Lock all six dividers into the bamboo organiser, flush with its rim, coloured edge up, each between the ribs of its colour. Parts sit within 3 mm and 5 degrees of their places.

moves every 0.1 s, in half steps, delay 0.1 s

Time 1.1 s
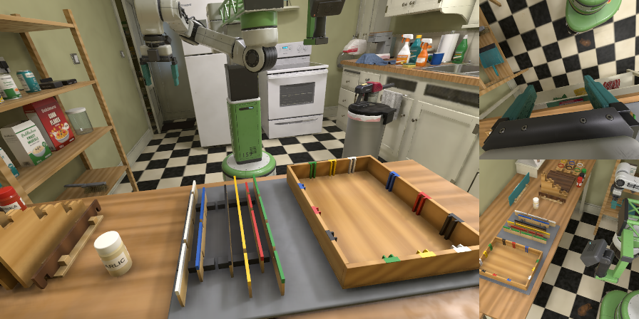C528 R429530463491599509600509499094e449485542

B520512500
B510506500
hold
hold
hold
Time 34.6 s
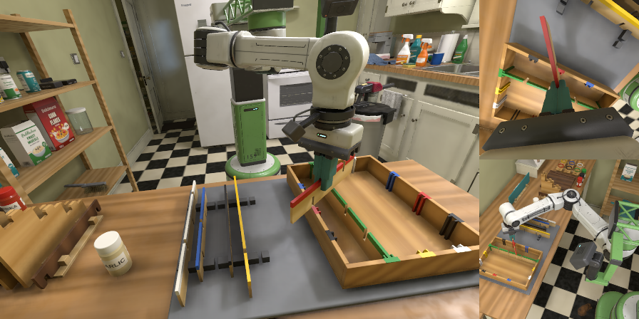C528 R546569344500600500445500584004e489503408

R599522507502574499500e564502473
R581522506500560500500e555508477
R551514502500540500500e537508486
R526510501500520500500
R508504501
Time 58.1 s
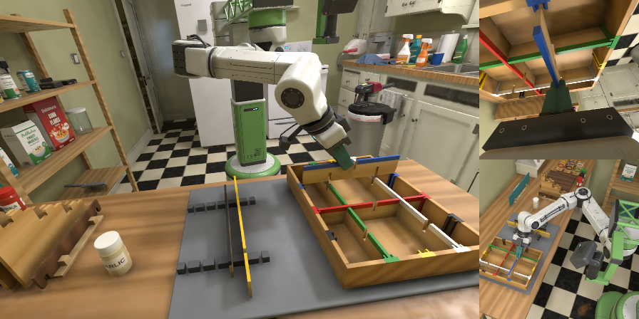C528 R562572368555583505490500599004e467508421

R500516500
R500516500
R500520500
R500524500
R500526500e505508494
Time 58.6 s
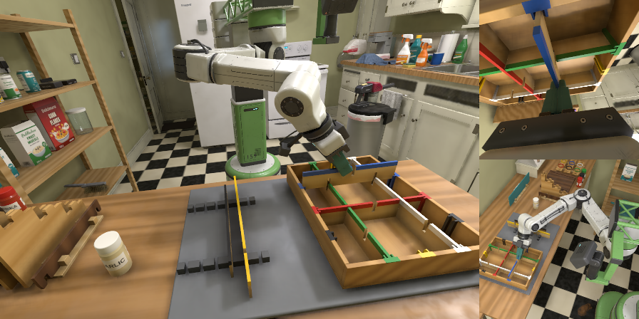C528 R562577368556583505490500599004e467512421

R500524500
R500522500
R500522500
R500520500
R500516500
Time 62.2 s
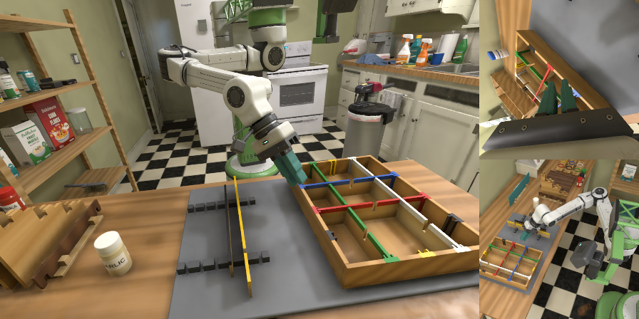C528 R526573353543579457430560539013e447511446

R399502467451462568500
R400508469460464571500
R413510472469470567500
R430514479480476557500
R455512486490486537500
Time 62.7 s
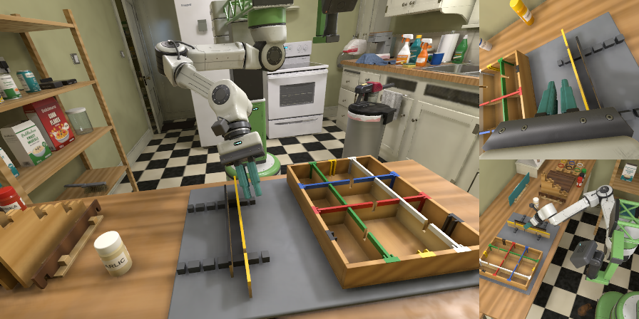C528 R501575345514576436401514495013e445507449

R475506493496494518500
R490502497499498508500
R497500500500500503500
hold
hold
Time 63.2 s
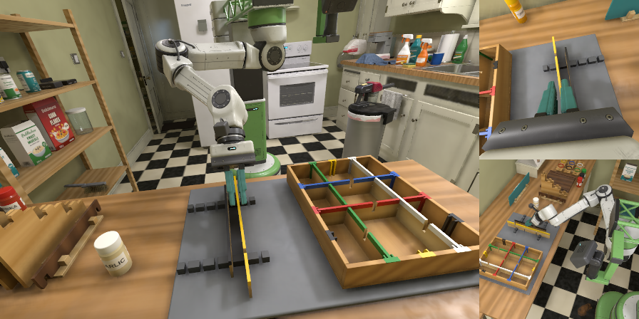C528 R496577343507575434401500489013e446507449

R501508502
R501518502
R500526500
R502528499
R503530500
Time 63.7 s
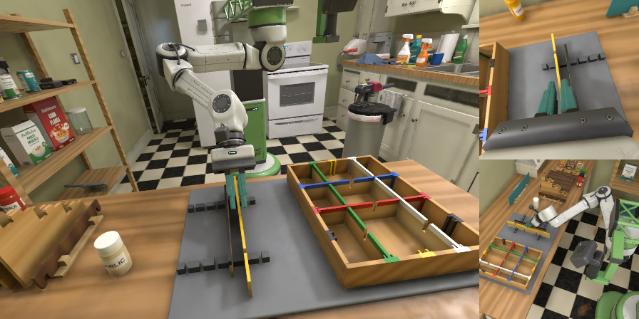C528 R496581343507575434401500490013e445512448

R500528500
R500520500
R500512500
R501506502
hold
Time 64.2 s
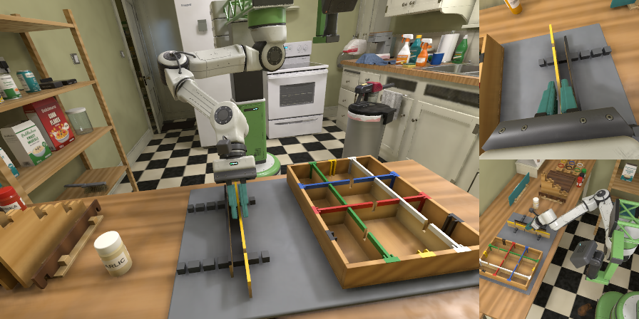C528 R496586343507575434401500490013e446516448

R500500500
R500500500500500500487
hold
hold
hold
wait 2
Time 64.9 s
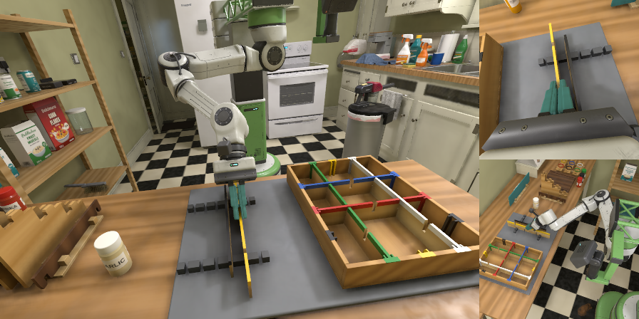C528 R496587343507575434401500490004e446516448

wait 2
R500490500
R500476500
R500450500
R498428501
R498420501
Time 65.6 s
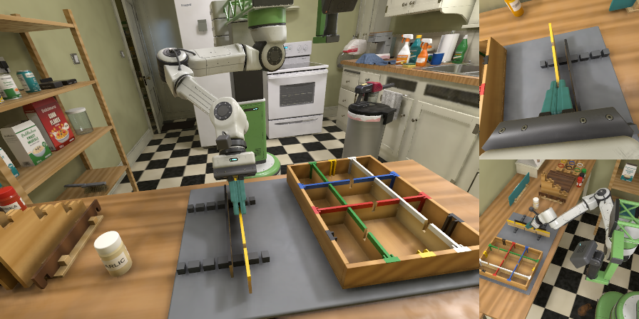C528 R496579343507575434401500490004e446507449

R504426502
R516450501
R531474502
R558490505
R586496509
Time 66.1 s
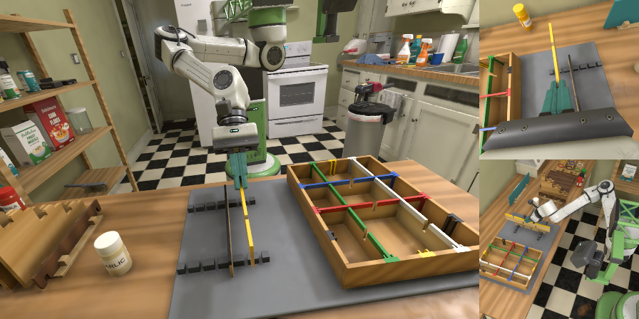C528 R501566344507575434401500490004e448498447

R604500511
R611500510
R617498511
R617498511
R617500511
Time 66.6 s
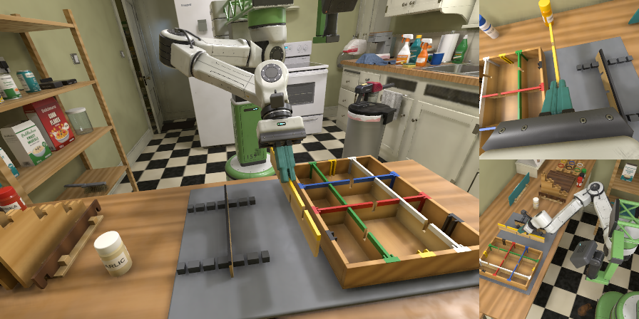C528 R529566347507575434401500490004e458502431

R614500511
R615504512
R613508512
R599514510499500498500
R577516508
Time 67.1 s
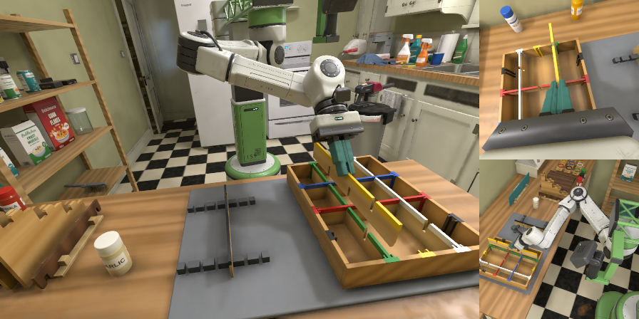C528 R560567350507575434401500490004e478506413

R549512506
R524506502
R508502501
hold
R500500500
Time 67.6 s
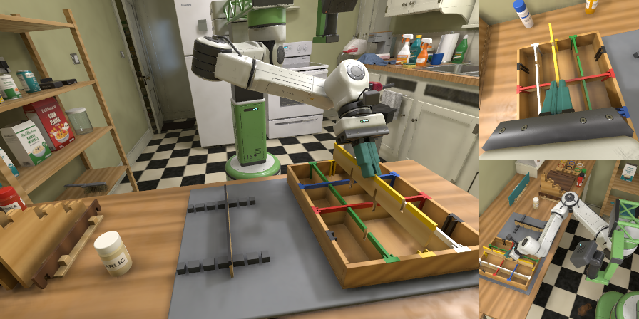C528 R569570351507575434401500490004e483509410

hold
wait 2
R500504500
R500508500501500502500
R500512500
R500514500
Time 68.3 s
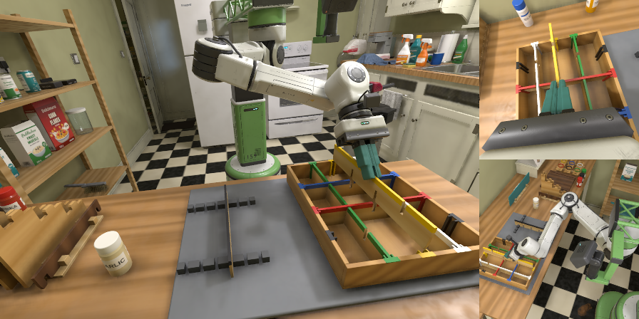C528 R569571351507575434401500490004e484509410

R500516500
R500516500
R500520500
R500524500
R500526500
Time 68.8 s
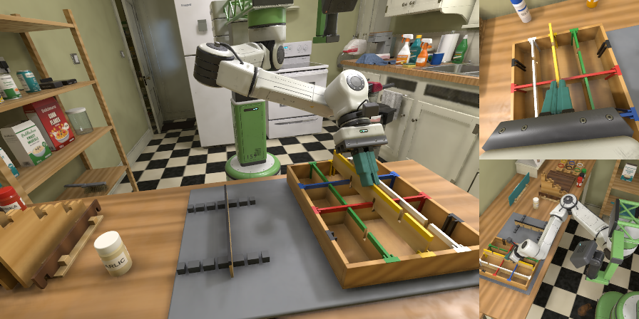C528 R569577351507575434401500490004e484513409

R498524501
R501522502
R501522502
R500520500
R500516500
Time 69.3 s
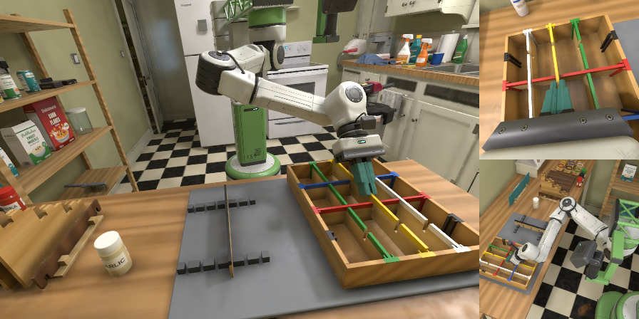C528 R569583351507575434401500490004e485518409

R500512500e503502498
R500508500
R498502501
R498498501
hold
R500498500
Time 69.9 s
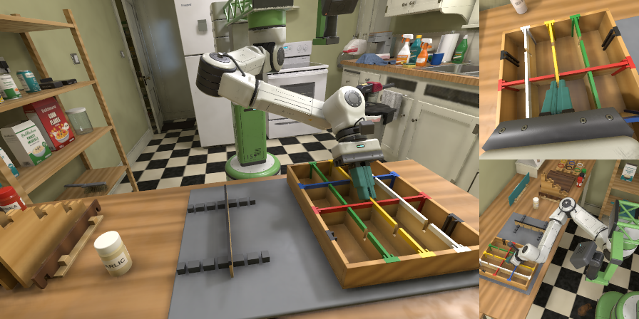C528 R569585351507575434401500490004e485518409

hold
hold
R500498500500500500513
hold
hold
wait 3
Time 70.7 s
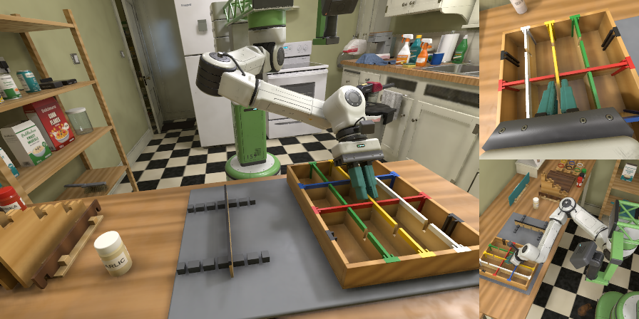C528 R569584351507575434401500490017e485518409

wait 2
R500490500
R500478500
R496458501
R490444500
R469452495
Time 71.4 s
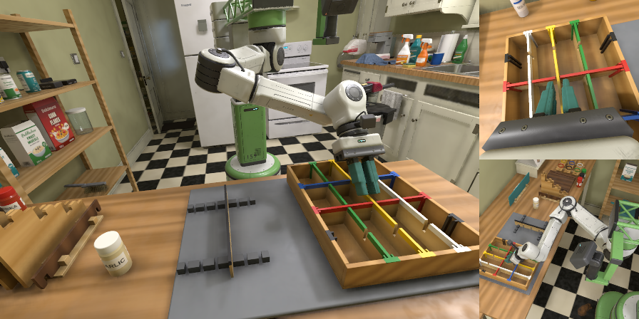C528 R568578351507575434401500490017e483512410

R444472491
R416488487
R397494484
R385498482
R383500481
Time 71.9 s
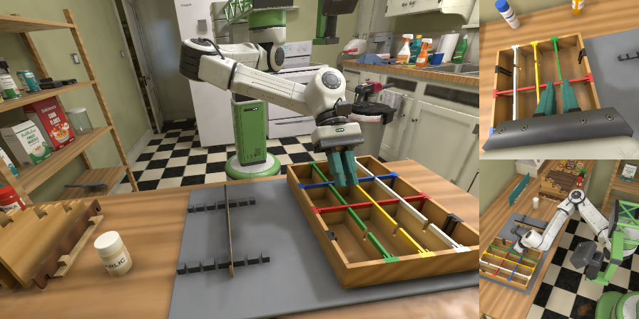C528 R549573347507575434401500490017e467508422

R381500483e435484567
R381500483e445480564
R383500481
R383502481
R383502481
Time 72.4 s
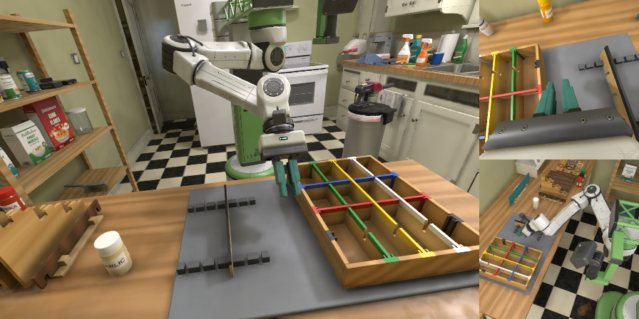C528 R517573342507575434401500490017e452504438

R385508482
R399514484
R420514489
R450512492
R475506496
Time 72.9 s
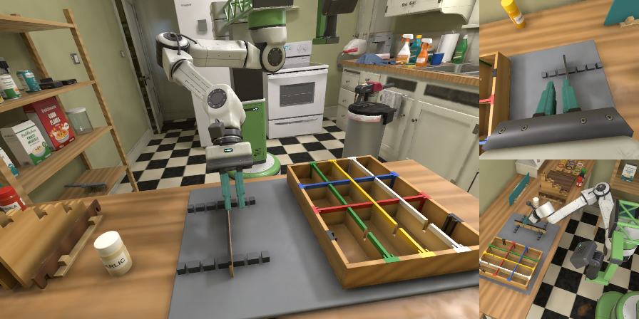C528 R491576338507575434401500490017e448502446

hold
R498500501
R500500500
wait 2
R501508502
R501518502
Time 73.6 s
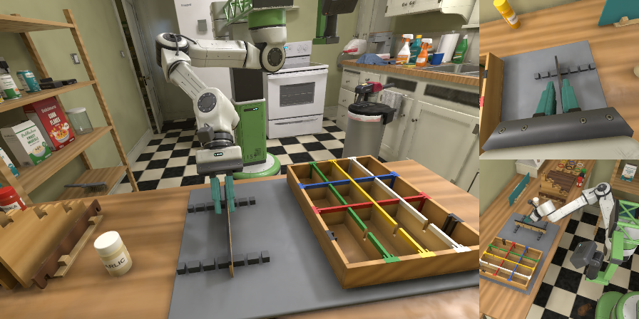C528 R490577337507575434401500490017e447503447

R500526500
R500530500
R500532500
R500528500
R500520500
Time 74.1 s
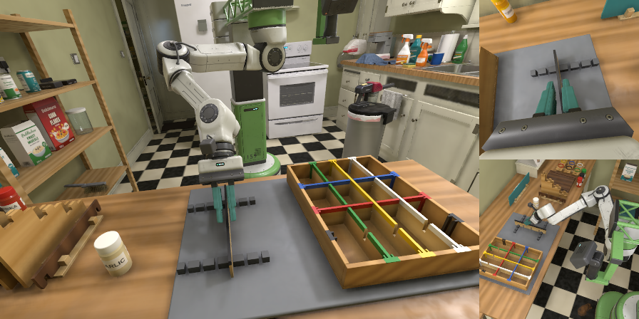C528 R490584337507575434401500490017e447510446

R500512500
R500506500
hold
hold
R500498500500500500483
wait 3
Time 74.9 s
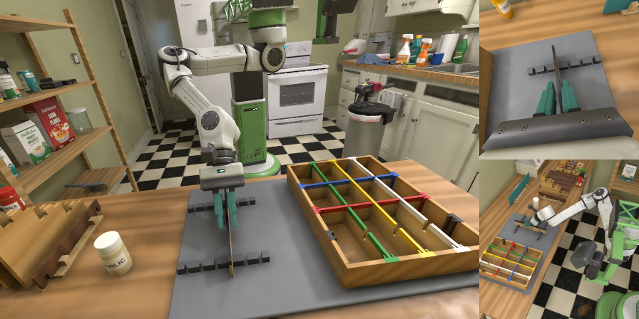C528 R490586337507575434401500490017e447512446

hold
hold
hold
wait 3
R500492500
R501478502
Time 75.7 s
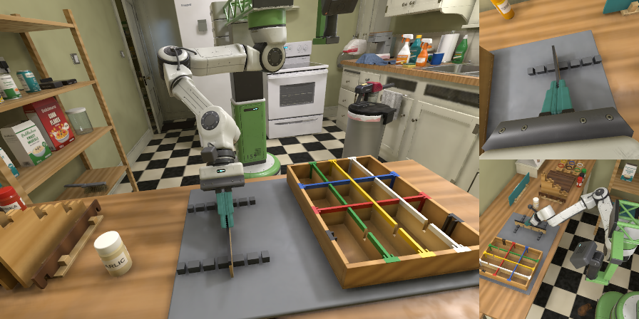C528 R490586337507575434401500490004e447512446

R501450502
R500428500
R500416500
R503420500
R513442498500508500500
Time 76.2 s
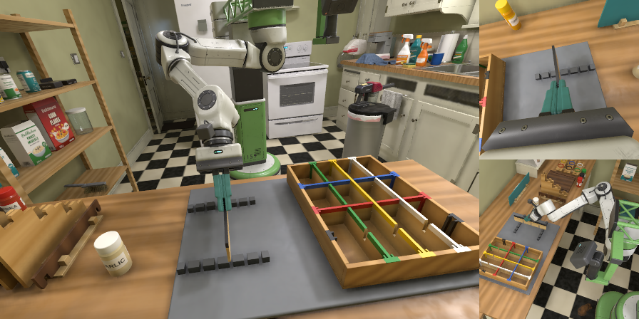C528 R490571337507575434401500490004e448495447

R529468492500520500500
R557488483500538500500
R582496480500552500500
R601498479500564500500
R608500478500570500500
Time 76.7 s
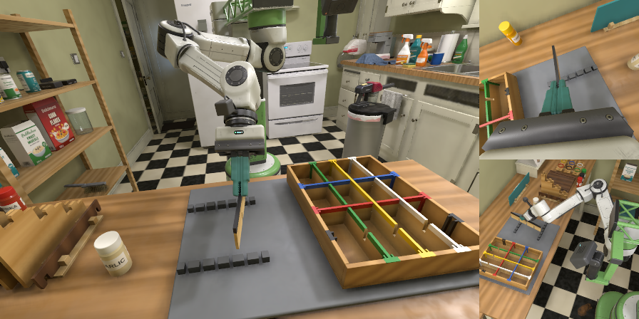C528 R503564334487575436402500520004e460497431

R611500479501574502500e634512375
R613500482501574502500e656512384
R617498484500574503500e667522400
R617500487498572501500e678530418
R609506490500566500500e674530440
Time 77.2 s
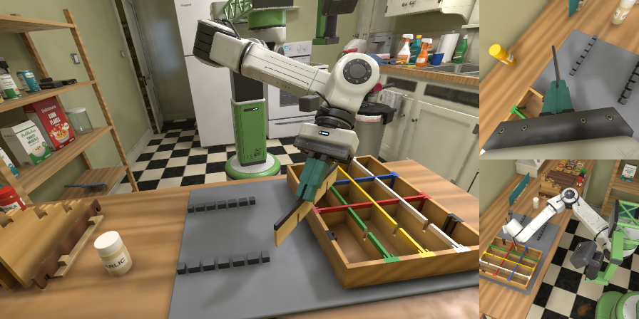C528 R533564329449575458436500577004e500502403

R601512493500560500500e675518462
R590516494500552500500e666514480
R577516494500542500500e648524496
R562514494500536500500e634542507
R544512495498526501500
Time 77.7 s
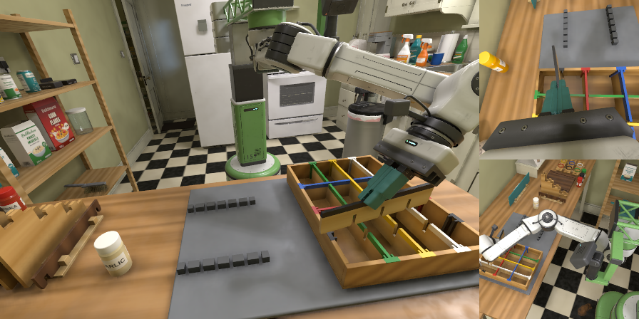C528 R557568328435575487480499598004e542510399

R524508500498514501500
R507502500
R502500499499502498500
hold
hold
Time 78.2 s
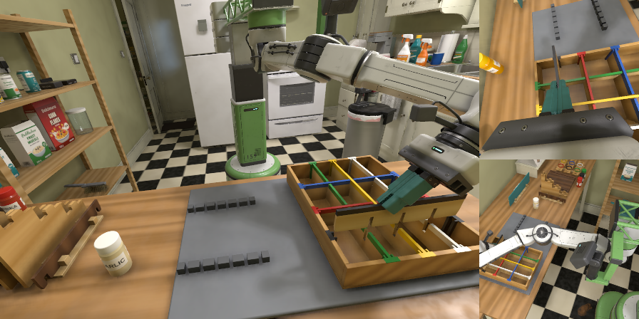C528 R562570328434575493490500599004e551514401

R499502498
R497506500
R498512501
R500512500
R500514500
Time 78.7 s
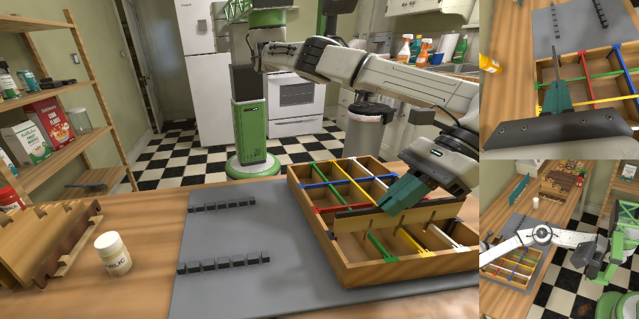C528 R562572328435575493490500599004e551515401

R500516500
R498522501
R500524500
R500526500
R500524500
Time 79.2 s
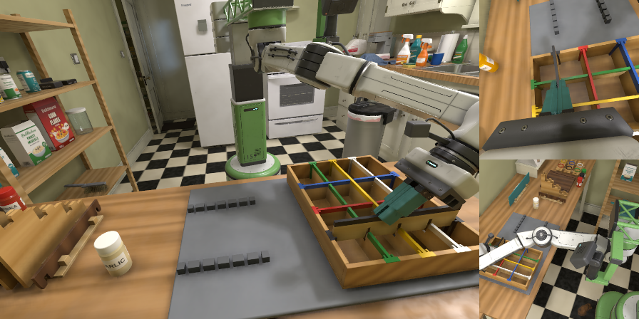C528 R562577327434575493490500599004e552519401

R500524500
R500522500
R501518502
R500516500
R500514500
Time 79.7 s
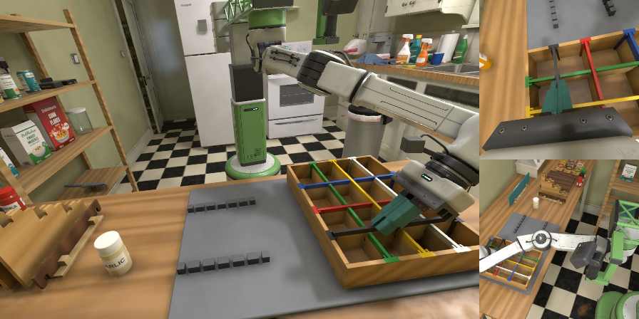C528 R562583327434575493490500599004e553523402

R500510500
R500502500
R500500500
hold
hold
R500500500500500500513
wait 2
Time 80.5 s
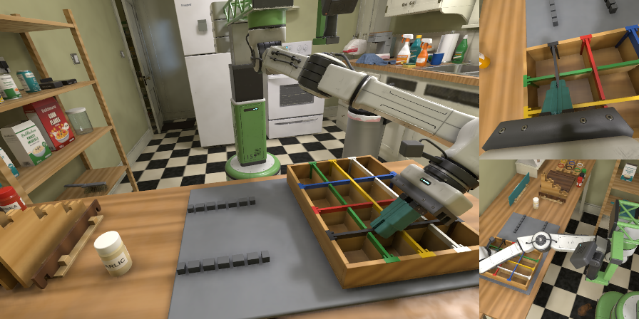C528 R562584327434575493489500599004e554524402

hold
hold
hold
R498492501
R498484501
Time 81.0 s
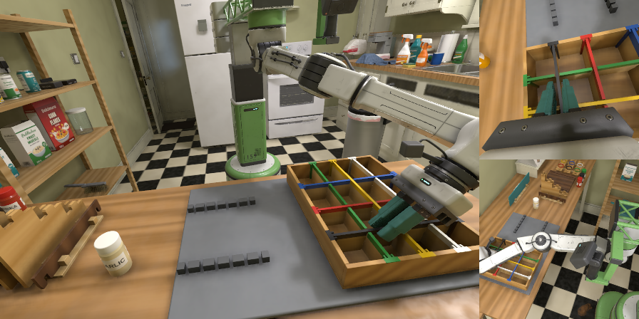C528 R562584327434575493489500599017e554524402

R500464500
R500440500e492458493
R494418499500500500540e486444495
R486408495500500500540
R476414490502500499540
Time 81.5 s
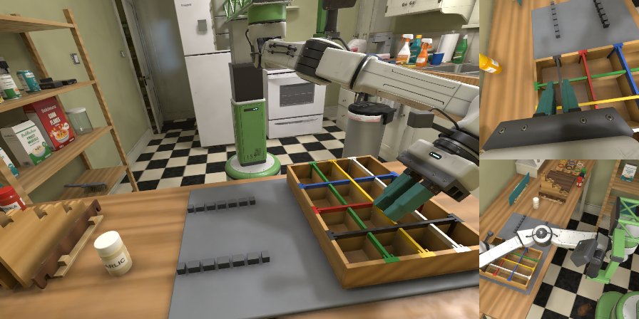C528 R560567327434575493489500599017e550512401

R465414486500500500540e482454499
R455426483500500500540e484460502
R453452483500500500540
R455474483500500500540
R459488485500500500540
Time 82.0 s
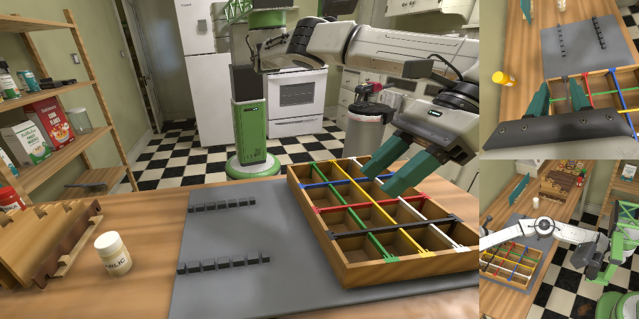C528 R550552322435575493489500599049e544504400

R473500490501500502540
R484500495501500502536
R495500496500500500500
hold
hold
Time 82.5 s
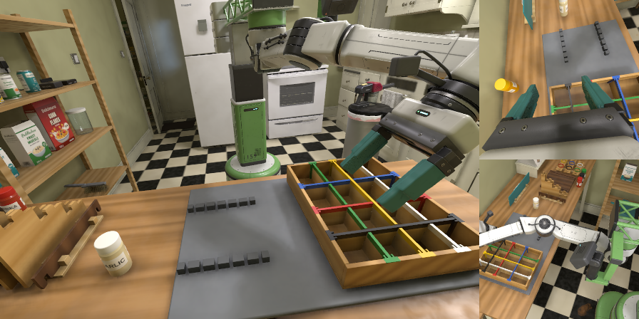C528 R546552320434575494490499599094e543505400

hold
hold
hold
hold
hold
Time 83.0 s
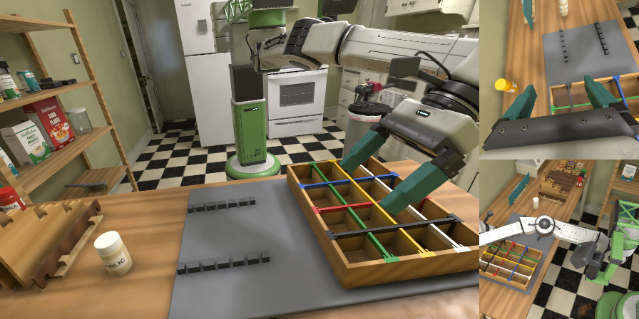C528 R546552320434575494489499599094e543505400

hold
hold
hold
hold
hold
